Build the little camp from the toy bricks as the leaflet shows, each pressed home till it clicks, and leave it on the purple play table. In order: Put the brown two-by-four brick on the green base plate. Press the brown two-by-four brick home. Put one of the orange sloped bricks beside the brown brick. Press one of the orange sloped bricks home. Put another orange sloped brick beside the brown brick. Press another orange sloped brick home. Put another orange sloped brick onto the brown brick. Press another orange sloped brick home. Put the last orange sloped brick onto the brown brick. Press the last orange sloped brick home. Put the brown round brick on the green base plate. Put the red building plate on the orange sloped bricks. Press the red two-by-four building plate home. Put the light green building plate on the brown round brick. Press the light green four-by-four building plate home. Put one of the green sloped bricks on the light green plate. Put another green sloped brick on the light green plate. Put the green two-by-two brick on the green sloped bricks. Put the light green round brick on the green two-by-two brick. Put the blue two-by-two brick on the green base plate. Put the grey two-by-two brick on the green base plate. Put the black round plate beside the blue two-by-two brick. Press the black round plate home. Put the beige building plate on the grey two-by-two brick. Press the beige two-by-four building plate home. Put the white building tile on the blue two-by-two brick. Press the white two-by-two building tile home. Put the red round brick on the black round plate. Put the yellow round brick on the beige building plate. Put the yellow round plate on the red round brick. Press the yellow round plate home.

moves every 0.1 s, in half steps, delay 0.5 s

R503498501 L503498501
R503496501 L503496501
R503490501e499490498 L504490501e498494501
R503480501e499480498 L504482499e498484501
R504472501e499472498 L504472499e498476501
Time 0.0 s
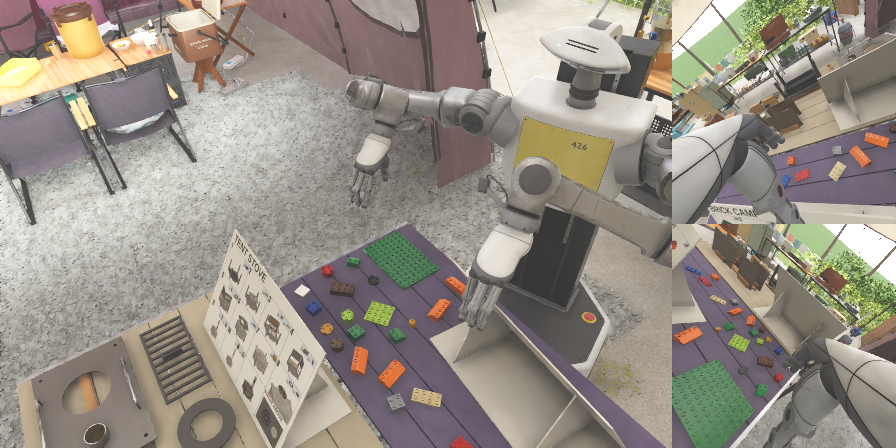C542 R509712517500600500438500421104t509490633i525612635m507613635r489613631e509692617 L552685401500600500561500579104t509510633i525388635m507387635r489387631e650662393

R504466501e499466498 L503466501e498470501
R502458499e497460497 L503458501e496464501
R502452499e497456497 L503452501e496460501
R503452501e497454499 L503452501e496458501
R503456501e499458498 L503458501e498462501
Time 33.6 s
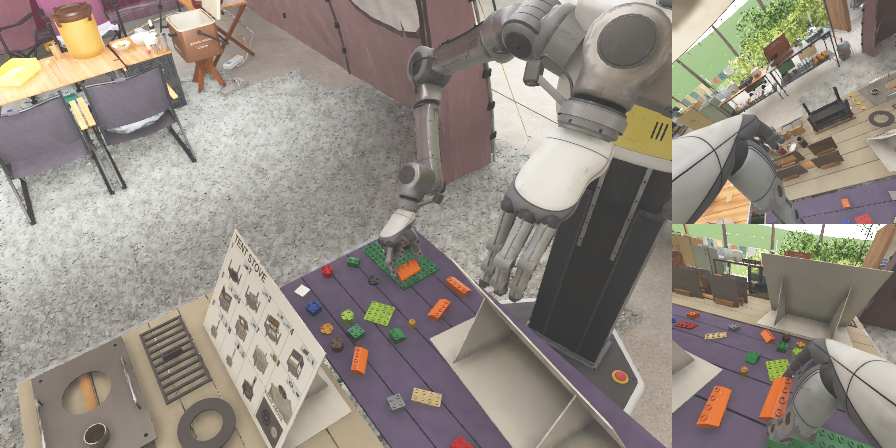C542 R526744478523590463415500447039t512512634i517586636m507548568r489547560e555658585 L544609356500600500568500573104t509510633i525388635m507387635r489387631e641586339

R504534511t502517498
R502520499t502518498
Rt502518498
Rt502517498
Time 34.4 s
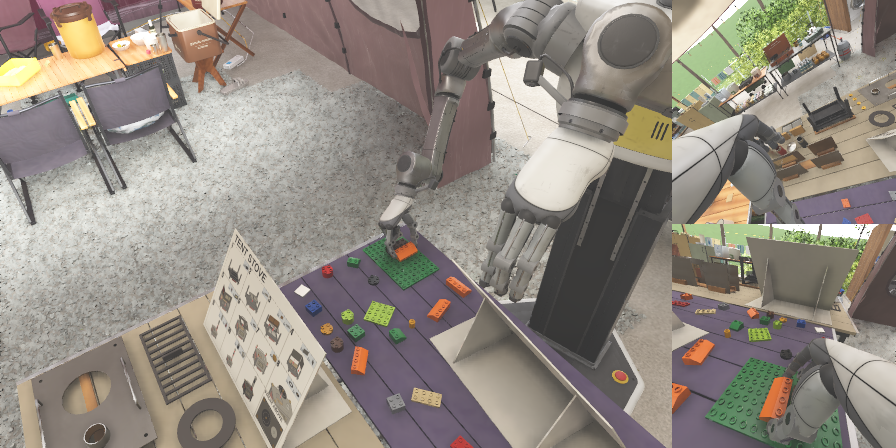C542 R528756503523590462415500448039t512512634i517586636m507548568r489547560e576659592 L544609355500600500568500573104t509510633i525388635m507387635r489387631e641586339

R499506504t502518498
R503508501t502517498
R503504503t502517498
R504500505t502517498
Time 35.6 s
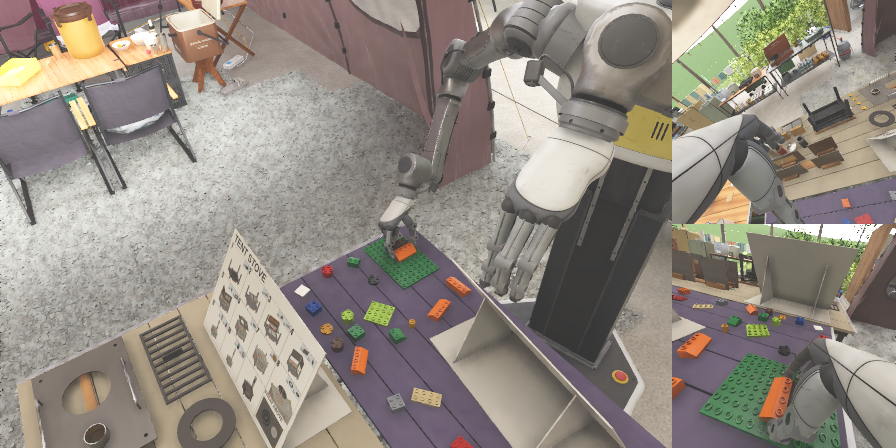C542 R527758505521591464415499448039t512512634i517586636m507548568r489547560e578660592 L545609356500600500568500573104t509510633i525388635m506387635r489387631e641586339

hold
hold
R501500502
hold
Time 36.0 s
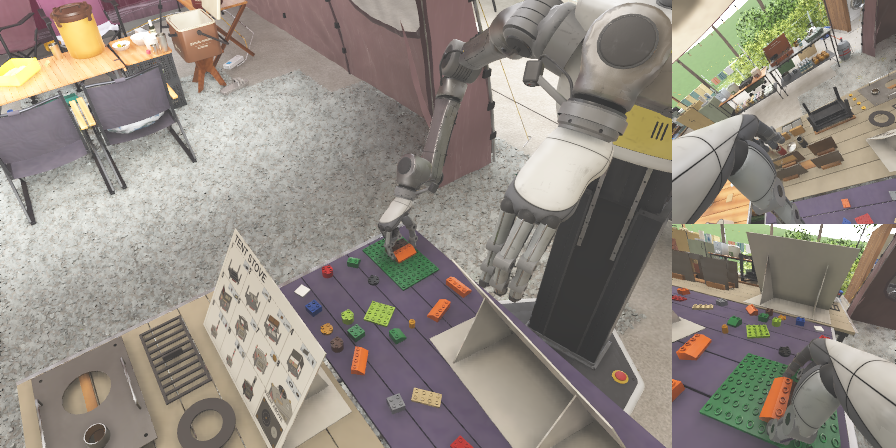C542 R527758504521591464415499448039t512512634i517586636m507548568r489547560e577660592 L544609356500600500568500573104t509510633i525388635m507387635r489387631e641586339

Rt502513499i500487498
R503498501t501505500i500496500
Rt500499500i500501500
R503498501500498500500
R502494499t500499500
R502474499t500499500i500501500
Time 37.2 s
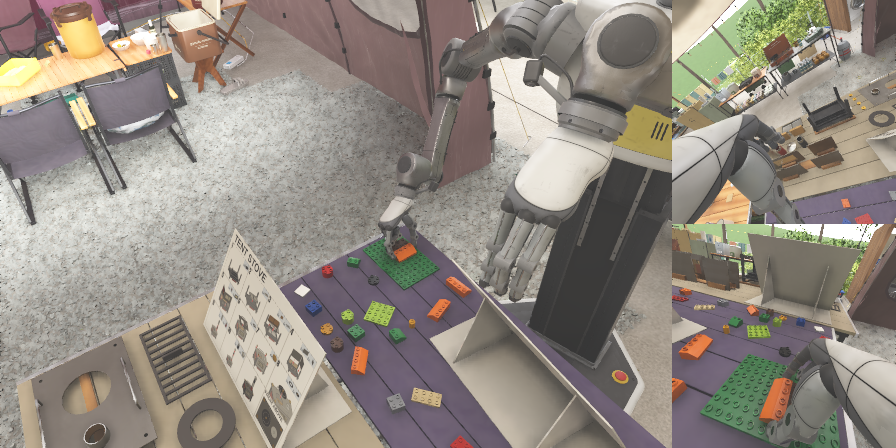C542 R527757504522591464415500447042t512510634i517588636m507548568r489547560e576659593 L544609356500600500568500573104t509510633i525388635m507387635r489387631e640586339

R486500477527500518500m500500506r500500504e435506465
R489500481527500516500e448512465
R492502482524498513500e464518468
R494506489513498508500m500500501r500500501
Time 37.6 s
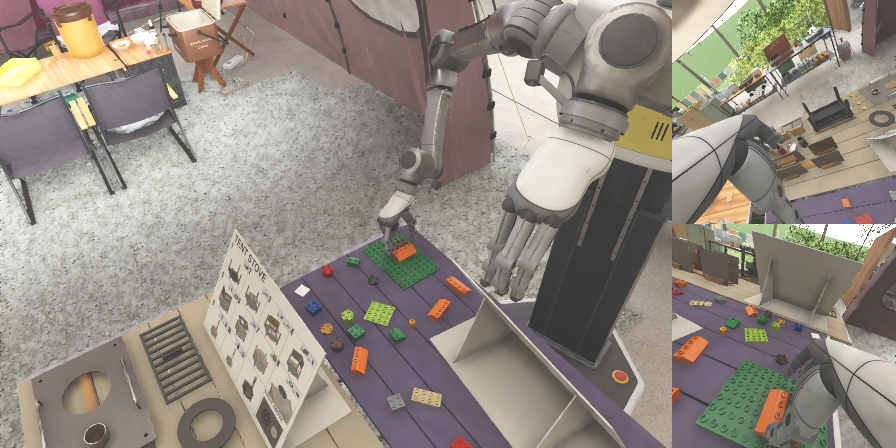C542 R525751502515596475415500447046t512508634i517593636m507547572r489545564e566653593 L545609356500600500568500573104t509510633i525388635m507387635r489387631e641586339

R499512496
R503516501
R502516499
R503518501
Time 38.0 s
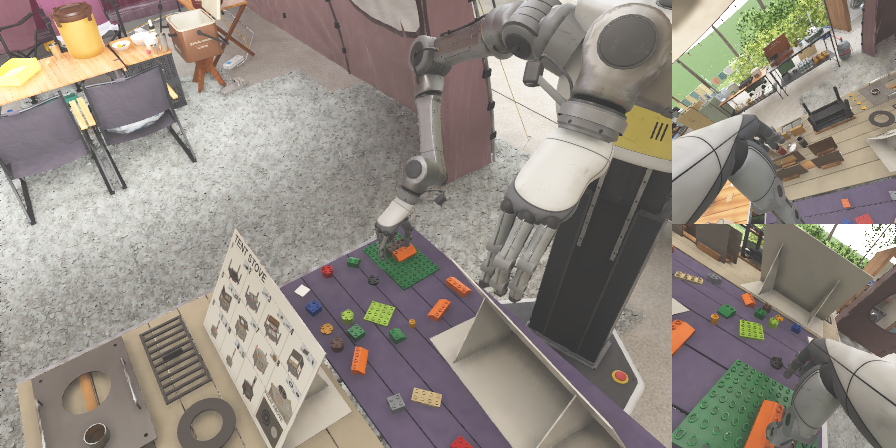C542 R521752498503600494415500448045t512508634i516593636m507547579r489544571e554653587 L544609355500600500568500573104t509510633i525388635m506387635r489387631e641586339

R503524501
R503528501
R505530502
R506530504
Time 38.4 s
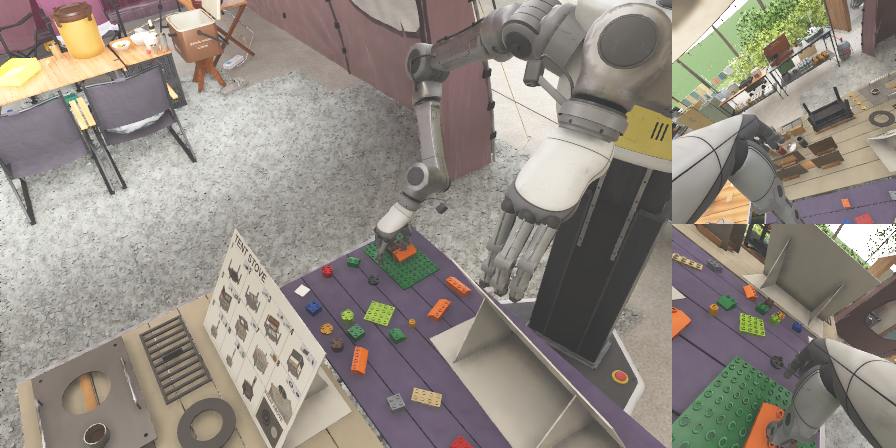C542 R520754497500600500415500447045t512509634i516593636m507547580r489544571e552657584 L544609356500600500568500573104t509510633i525388635m507387635r489387631e641586339

Rt500502502
hold
hold
R506510504
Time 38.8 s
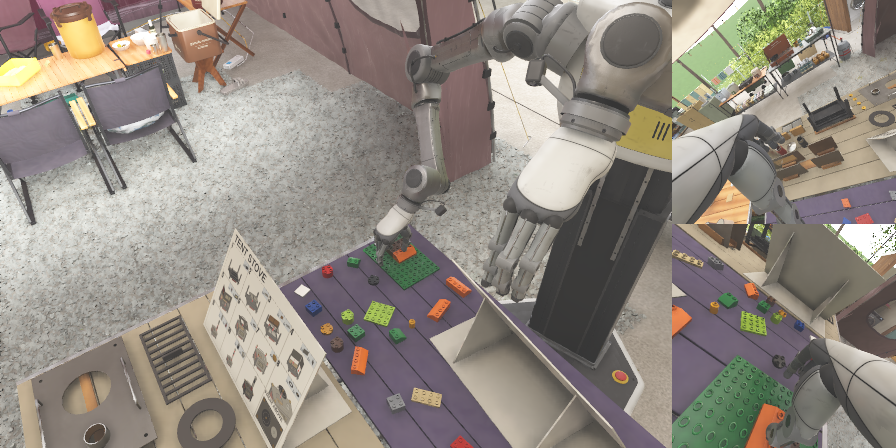C542 R519755497501600501415502447047t512507633i516593636m507547580r489544571e551657583 L545609355500600500568500573104t509510633i525388635m507387635r489387631e640586339

R506490504e521504512
R503470501
R506454494
R523450469497494503500t500499500
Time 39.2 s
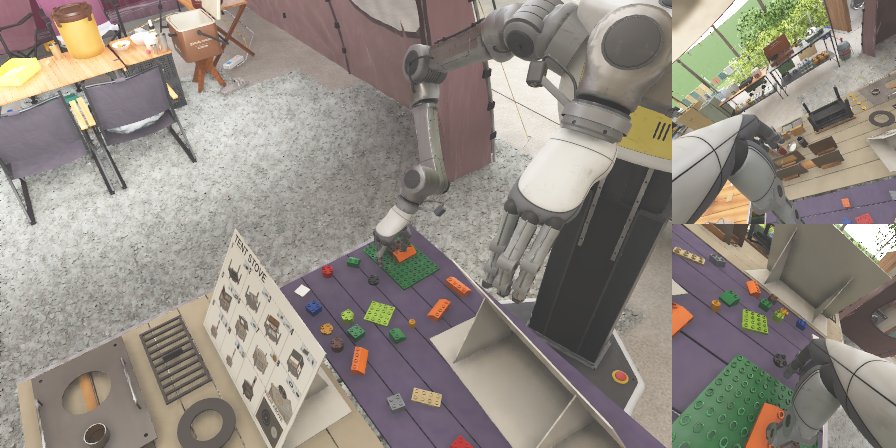C542 R519756497503600503416504446046t512508633i516593636m507547580r489544571e549657582 L545609355500600500568500573104t509510633i525388635m507387635r489387631e640586339

R541456441499488503500t499496499i500504500
R553470422498484501500e482530466
R560484416500480500500e482542455
R561494413500478500500e486552448
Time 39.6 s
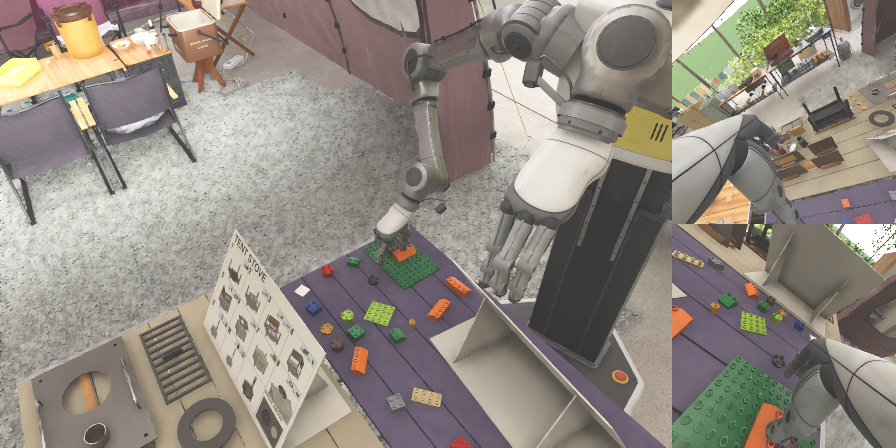C542 R520754497502600502415503447044t512510635i516593636m507547580r489544571e550655584 L544610355500600500568500573104t509510633i525388635m507387635r489387631e640586339

R561500413500476500500e490556442
R560504416500476500500e492556439
R555506420500478500500e491550438
R545506434499482498500
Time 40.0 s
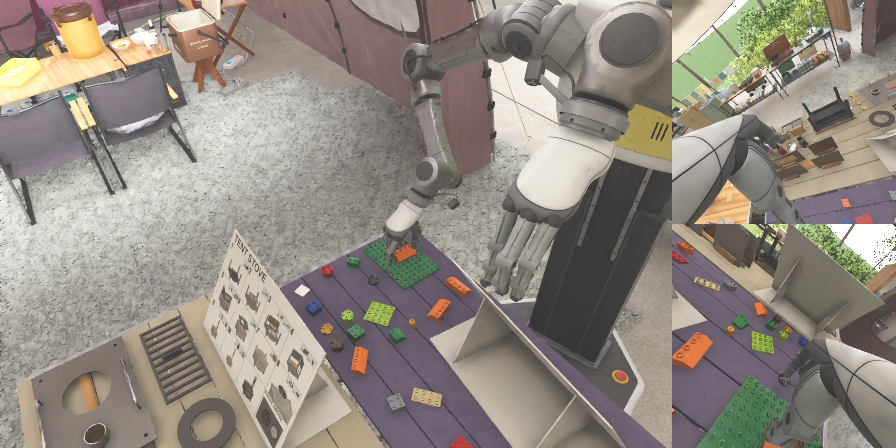C542 R527745487500600500419500441049t511506634i516596636m507547580r489544571e548657581 L545609355500600500568500573104t509510633i525388635m507387635r489387631e641586339

R532504453499486498500
R519502476
R508500493
hold
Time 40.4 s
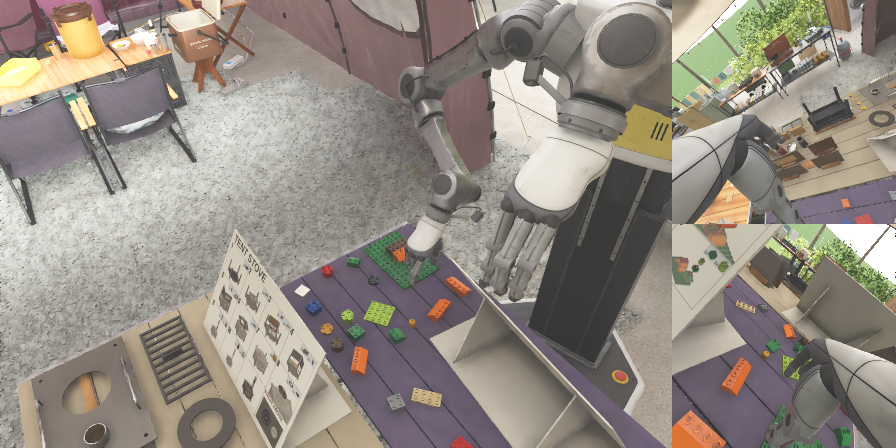C542 R537744470500600500429500430050t511505634i516597636m507547580r489544571e546668570 L544609356500600500568500573104t509510633i525388635m507387635r489387631e640586339

hold
R501516491t500501500i500499500
R504532480t500504500i500497500
R504540480t500501500i500499500
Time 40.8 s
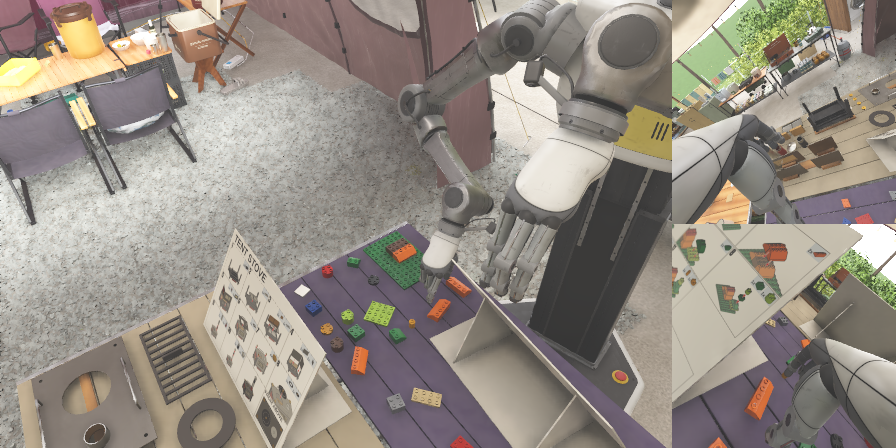C542 R545746457500600501438500422050t511505634i516597636m507547580r489544571e545675562 L544609355500600500568500573104t509510633i525388635m506387635r489387631e641586339

R503542484t500503500i500497500
R504538492t500499500i500501500e507516485
R503530497498500501500t500501500i500499500e505510490
R503520501t501504500i500497500
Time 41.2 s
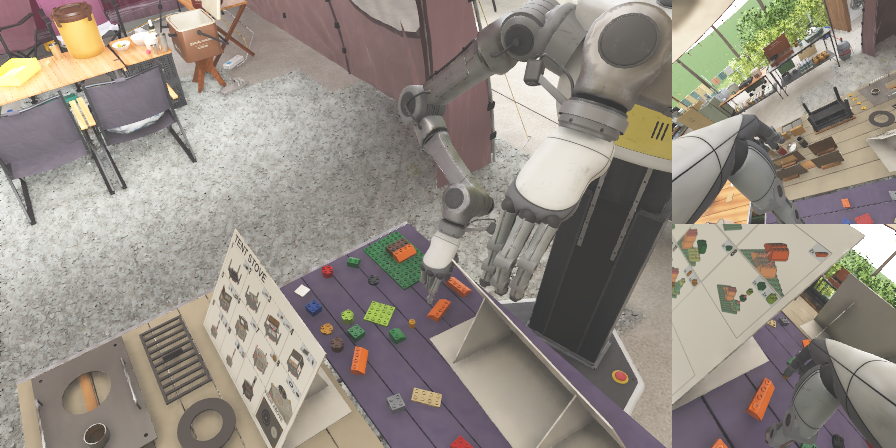C542 R545747457500600500438500422050t511506634i516597636m507547580r489544571e546675561 L545609356500600500568500573104t509510633i525388635m507387635r489387631e641586339

R503516501t501508500i500492500
Rt500499500i500496500
Rt500504500i500496500m500500499r500500499
Rt500511499i501490499m500500497r500500497
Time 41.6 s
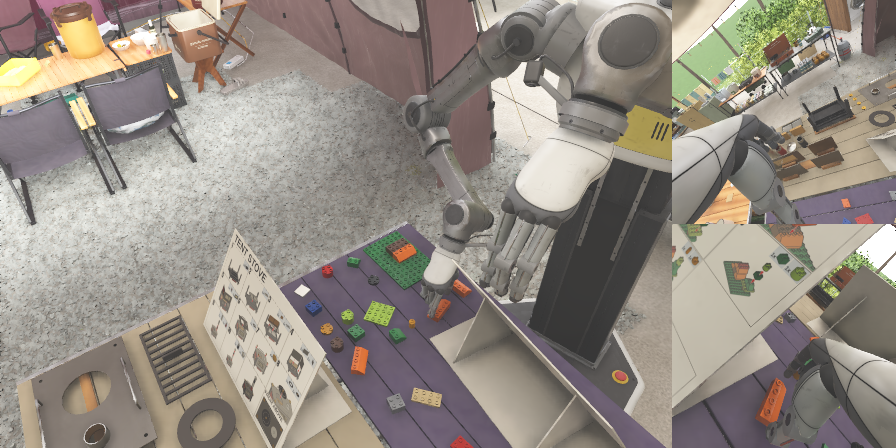C542 R546756453500600500438500422046t512508634i516594636m507547580r489544571e548680557 L545609355500600500568500573104t509510633i525388635m507387635r489387631e641586339

Rt501518498i502484498m500500496
Rt501516498r500500497
Rt501518498i501483498m500500497r500500497
Rt501518498m500500497r500500497
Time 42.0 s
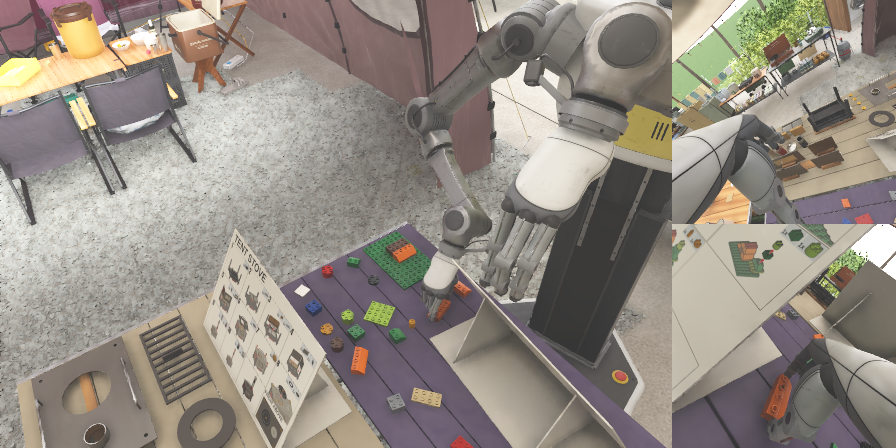C542 R546760453500600500438500422041t512512634i516590636m507547580r489544571e550681556 L545609356500600500568500573104t509510633i525388635m507387635r489387631e641586339

Rt501518498m500500497r500500497
Rt501518498m500500497r500501497
Rt501518498m500500497r500501497
R501496502t501518498m500500497r500501497
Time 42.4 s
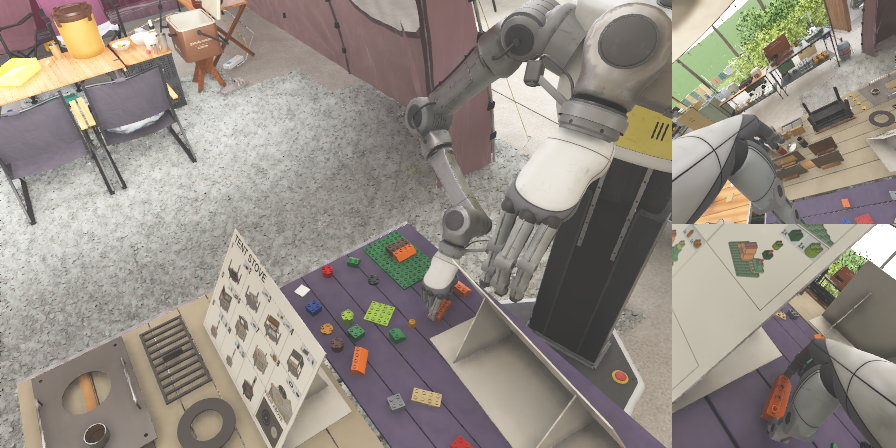C542 R546760453500600500438500422038t512513634i517588635m507547577r489544569e550681556 L545609355500600500568500573104t509510633i525388635m507387635r489387631e641586339

R500480506t501518498m500500497
R496464514500502500500t501518498m500501497r500501498
R487458541500506500500t501518498
R477460567500510500500t501518498r500501499e487454555
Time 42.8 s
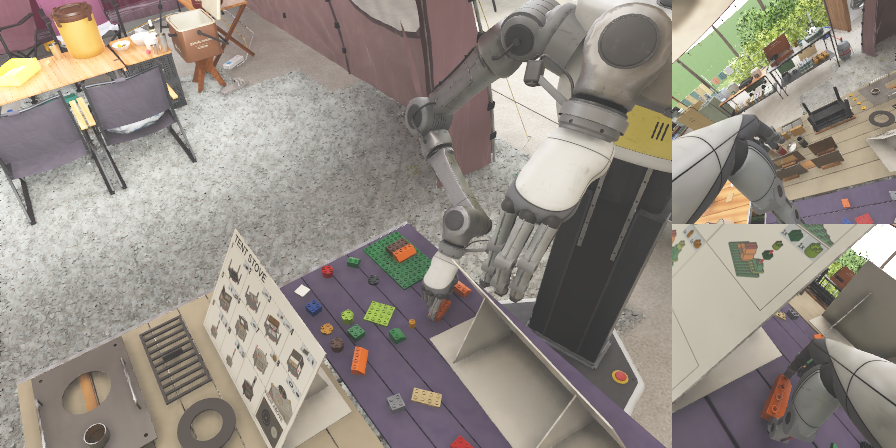C542 R546760453500600500438500422038t512513634i516588635m507547573r489544564e550681556 L545609355500600500568500573104t509510633i525388635m507387635r489387631e641586339

R471468586500512500500t501518498e491442567
R466476592501512502500t501518498e498438568
R465482595501512502500t501518498e505436568
R465484595500514500500t501518498e507434563
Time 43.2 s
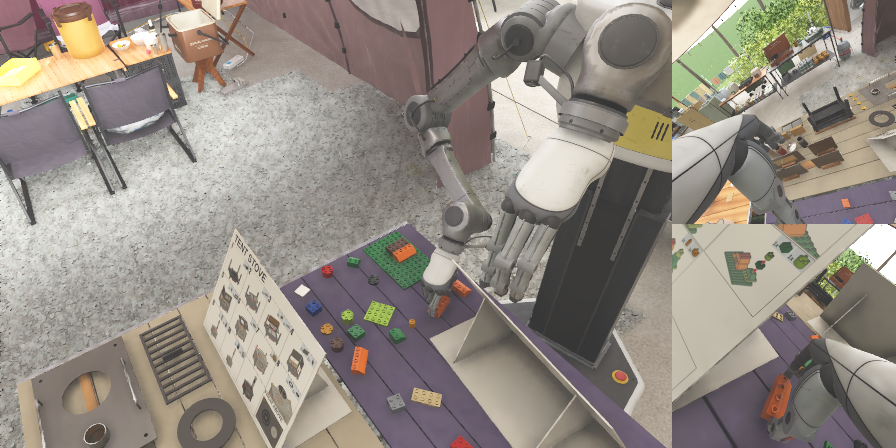C542 R545756454500600500437500422038t512513634i516588635m507548569r489545561e549679558 L545609355500600500568500573104t509510633i525388635m507387635r489387631e641586339

R463488595500514500500t501518498e510434558
R461492594501514502500t501518498e511436551
R459496595501514502500t501518498
R459496595500514500500t501518498
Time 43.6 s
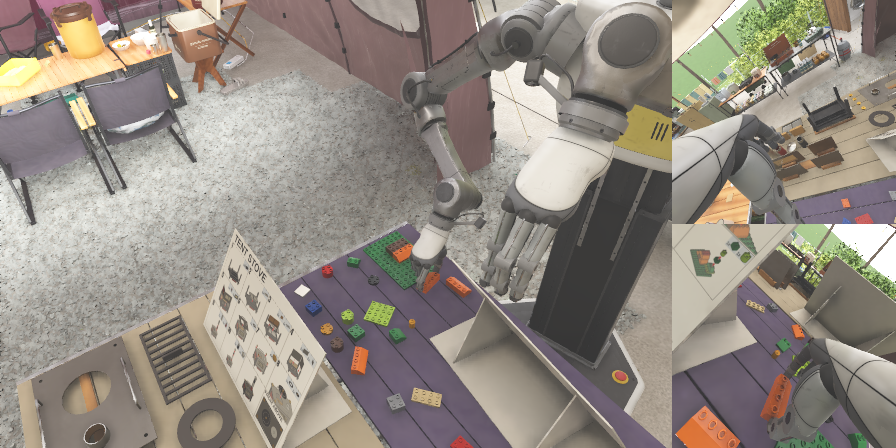C542 R539749471500600500431500427038t512513634i516588635m507548568r489546560e548668572 L544609356500600500568500573104t509510633i525388635m507387635r489387631e641586339

R458500593500514500500t501518498
R461508590501514502500t501518498e518462528
R470522572501512502500t501518498e521486518
R479534550501508502500t501518498e526512508
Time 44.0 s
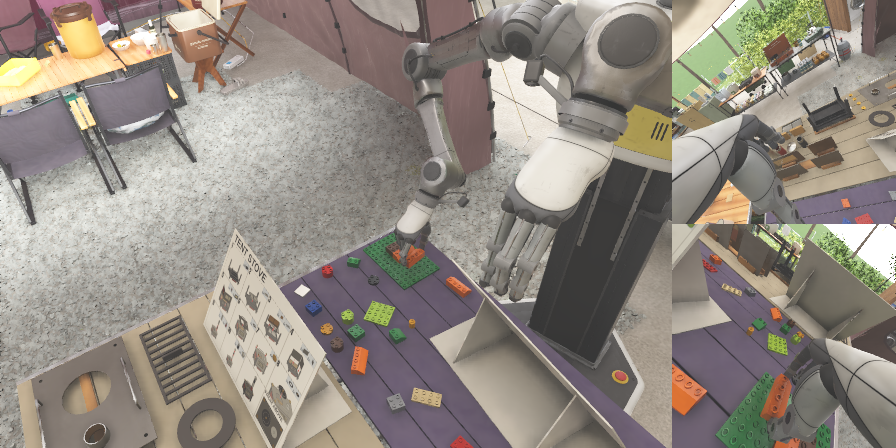C542 R531747491500600499424500434038t512513634i516588635m507548568r489546560e550654585 L544609356500600500568500573104t509510633i525388635m507387635r489387631e641586339

R490538525t501518498
R499532509t501518498
R502518499t501518498
Rt501518498
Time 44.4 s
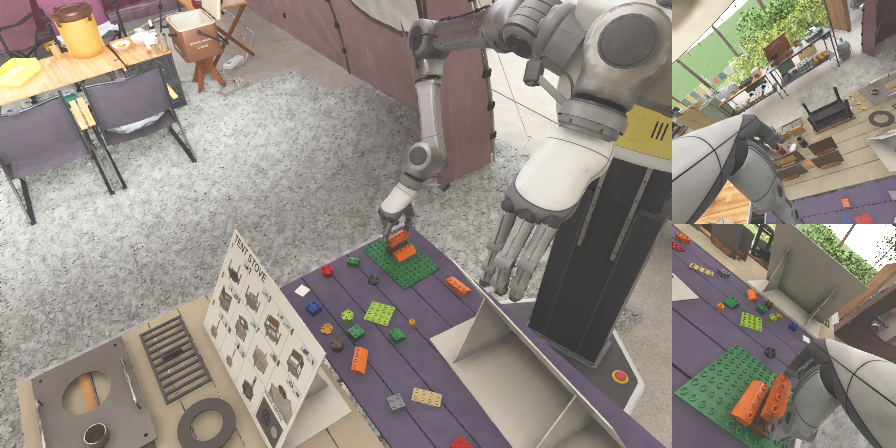C542 R523747508500600499419500441038t512513634i516588635m507548568r489546560e554642593 L544609356500600500568500573104t509510633i525388635m507387635r489387631e641586339

Rt501518498
Rt501518498
Rt501518498
R504500499499502498500t501518498
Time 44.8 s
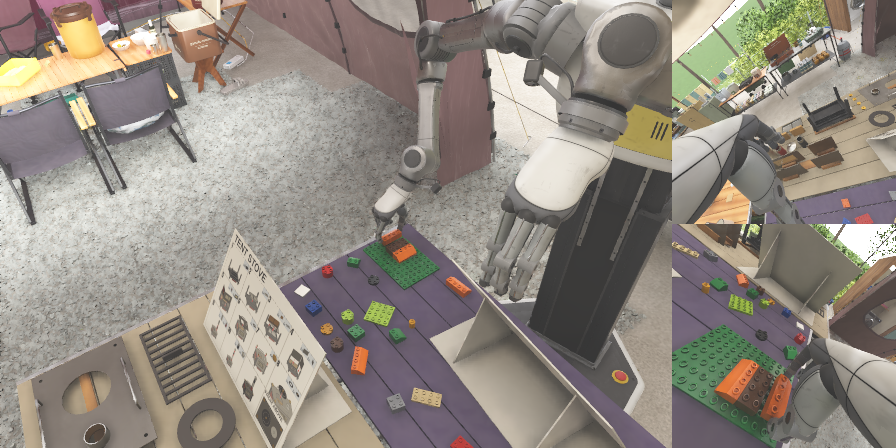C542 R519755518500600499416499445038t512513634i516588635m507548568r489546560e559646594 L544609356500600500568500573104t509510633i525388635m507387635r489387631e641586339

R505504496499502496500t501518498
R503506497t501518498
R502506499t501518498
R501504497t501518498
R501500496t501518498
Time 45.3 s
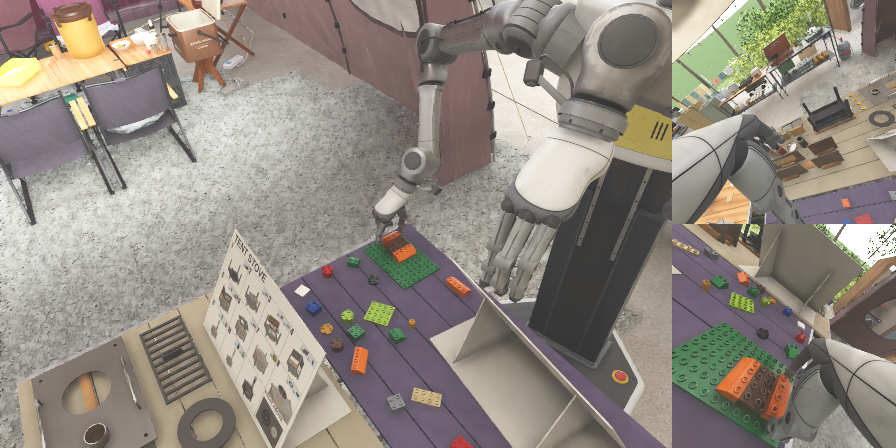C542 R519756517500600500416499445038t512513634i516588635m507548568r489546560e560647594 L544609356500600500568500573104t509510633i525388635m507387635r489387631e641586339

R504500494t501518498
R508500497t501518498
R509500501t501518498
R506500506t501518498
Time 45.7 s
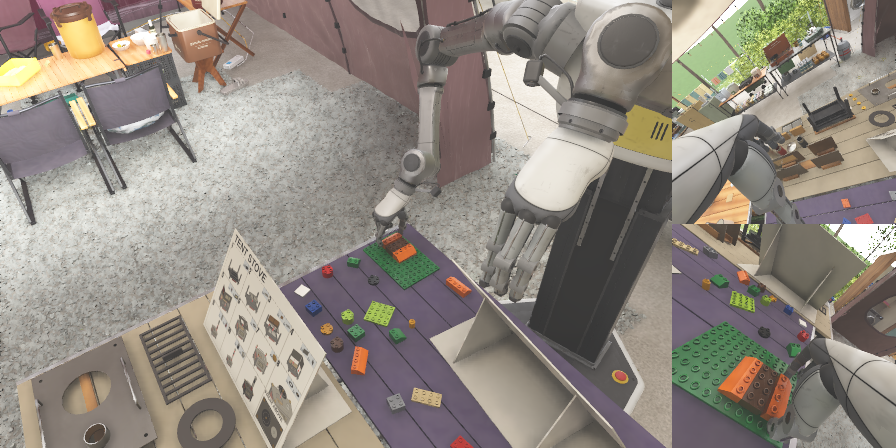C542 R520757517501600499416501446038t512513634i516588635m507548568r489546560e560648593 L544609356500600500568500573104t509510633i525388635m507387635r489387631e641586339

R500500506t501518498
R496500506t501518498
R498500501t500518498
R501500497t500518498
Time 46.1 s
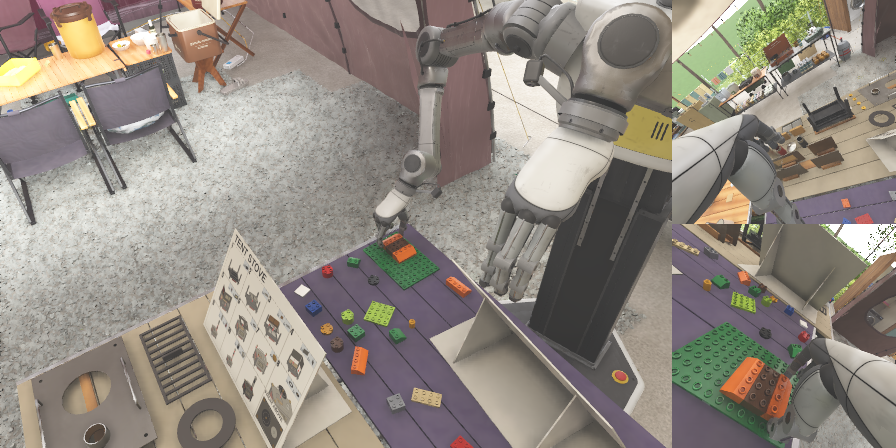C542 R520757516501600499416500446038t513513634i516588635m507548568r489546560e560649593 L544609356500600500568500573104t509510633i525388635m507387635r489387631e641586339

Rt500518498
Rt501518498
Rt501518498
Rt500518498
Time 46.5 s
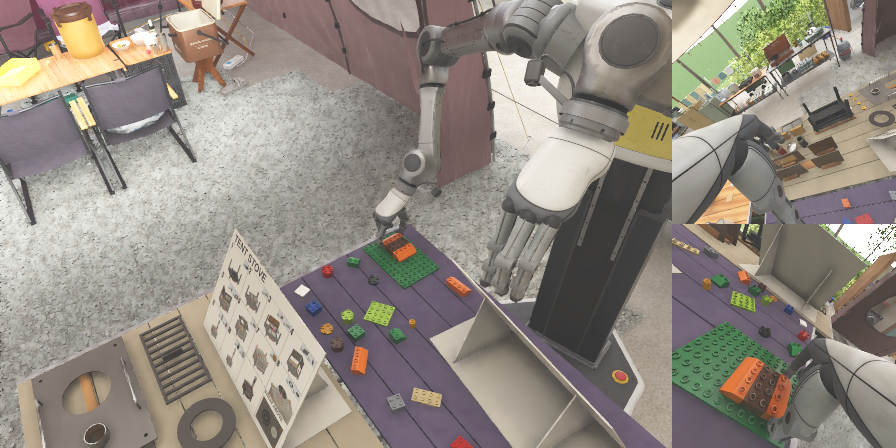C542 R520757517501600499416500446038t512513634i516588635m507548568r489546560e560649593 L545609356500600500568500573104t509510633i525388635m507387635r489387631e641586339

Rt500513499i501487499
Rt500505500i500496500
R502498499t500499500i500501500
hold
R502494499i500501500
R502476499t500499500
R499460498t499498500i500502500
R487468488i500503500m500500501r500500501
R472486476i500503500m500499506r500498505e457494481
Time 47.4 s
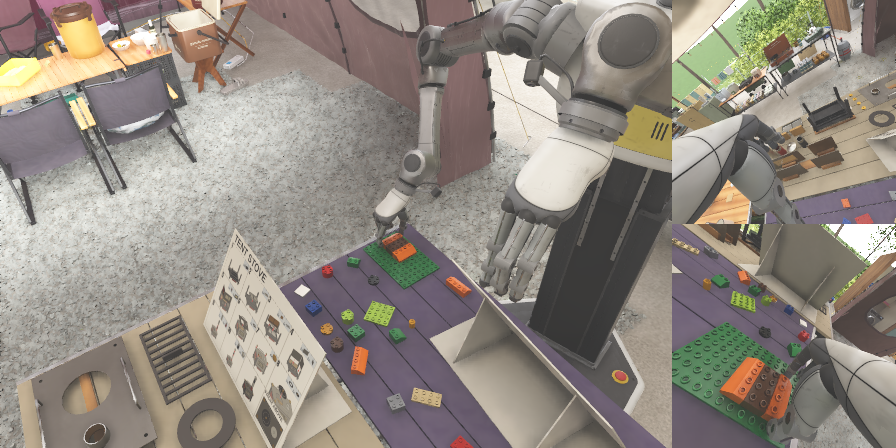C542 R520757517501600499416501446041t512512634i516589635m507548568r489546560e560649593 L544609356500600500568500573104t509510633i525388635m507387635r489387631e641586339

R464498470501500502500m500498508r500499506
R465502472503500503500m500499508r500499506
R479508482t500499500m500500506r500499506
R494512494
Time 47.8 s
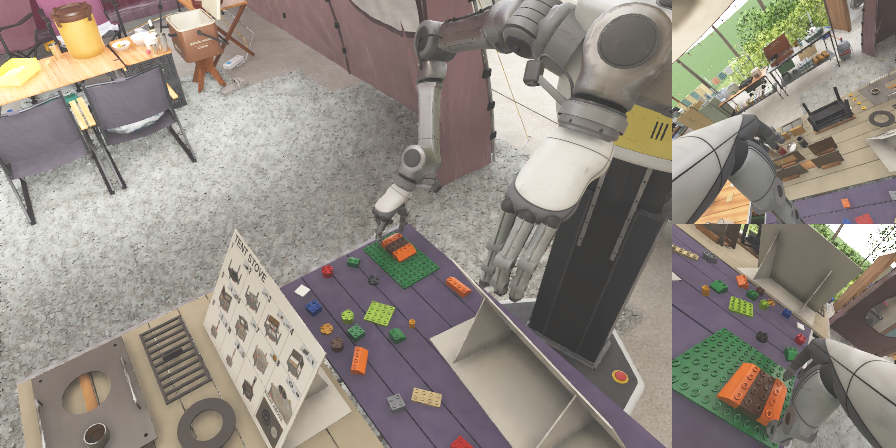C542 R520752516501600499416501446043t512510634i516591635m507548568r489546560e559645594 L545609356500600500568500573104t509510633i525388635m507387635r489387631e641586339

R503514501m500500502r500499503
R505516502m500500501
R504518501
R504524501
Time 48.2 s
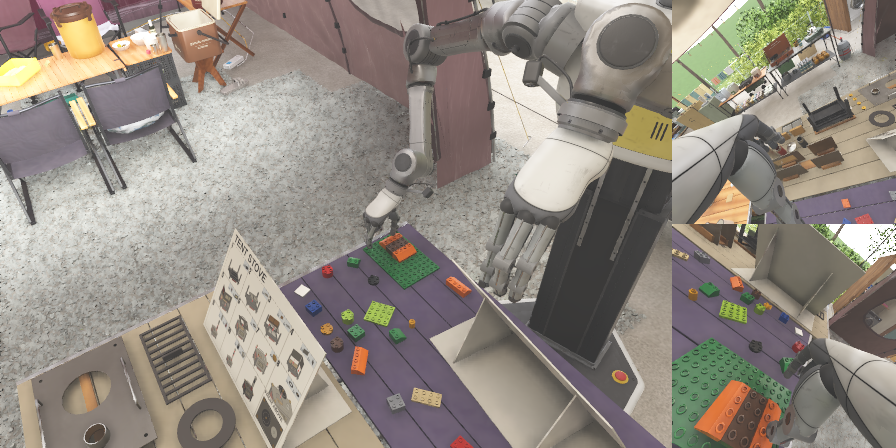C542 R512752510500600500416500446044t512509634i516593635m507547577r489545567e551646590 L544609355500600500568500573104t509510633i525388635m507387635r489387631e641586339

R503530501
R505534502
hold
hold
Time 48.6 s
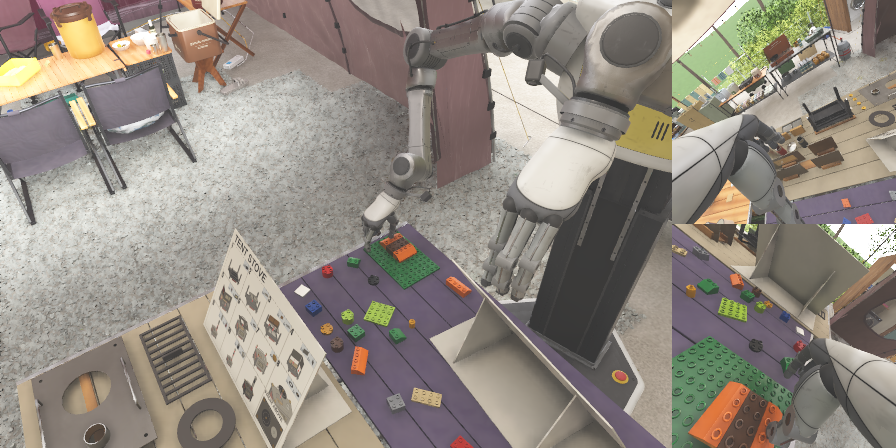C542 R512755510500600501416501446045t512509634i516593635m507547580r489543571e551648588 L545609356500600500568500573104t509510633i525388635m507387635r489387631e641586339

hold
Rt500500502
R507526502
R507508502
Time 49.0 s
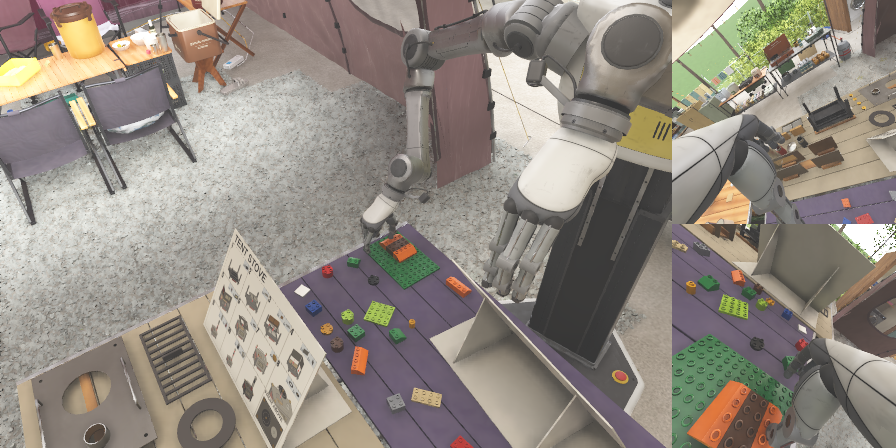C542 R511756510502600502416503446046t512507633i516593635m507547580r489543571e549648587 L545609355500600500568500573104t509510633i525388635m506387635r489387631e640586339

R504490501
R502470495493500509500e515492514
R500452483494496508500
R493450449500490506500t500500499
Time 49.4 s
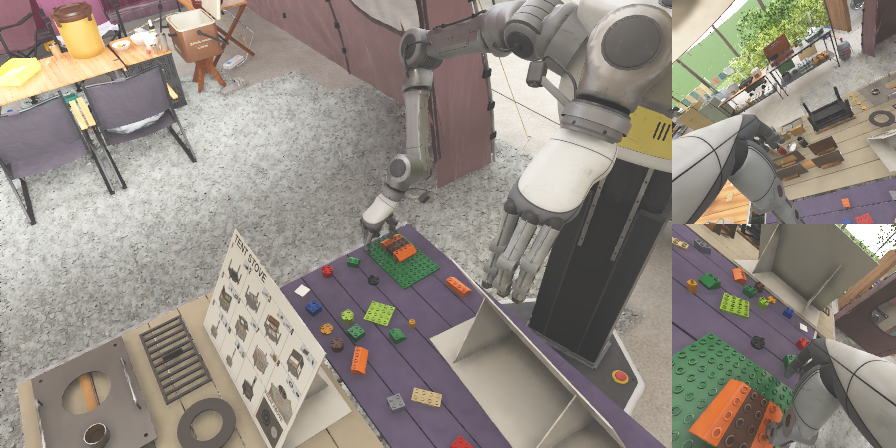C542 R511756510504600504416505446045t512509633i516593635m507547580r489543571e547647587 L545609355500600500568500573104t509510633i525388635m507387635r489387631e640586339

R487462415504484505500t499496499i500504500
R480474393506480506500
R478482387506476506500e433526428
R478488387506476506500t500499500e435528423
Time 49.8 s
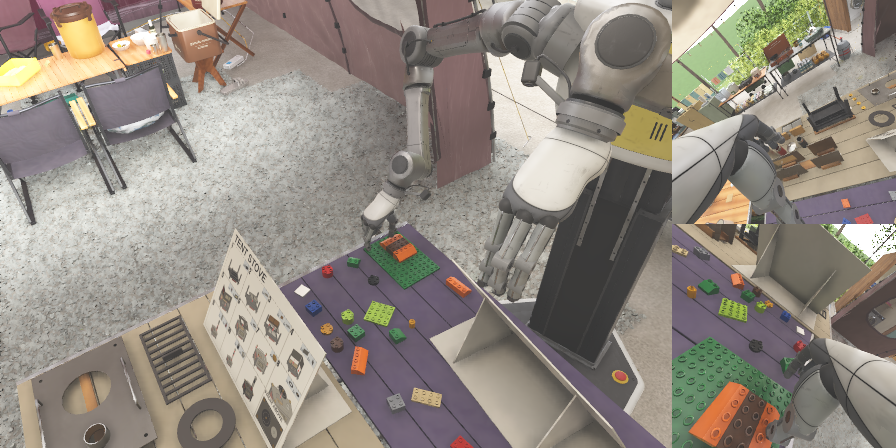C542 R512753510502600502416502446045t512509635i516593635m507547580r489543571e549646588 L544609356500600500568500573104t509510633i525388635m507387635r489387631e640586339

R478490389506476506500e442532419
R480492388505474507500e447532415
R480494388505472507500
R478498387505470507500
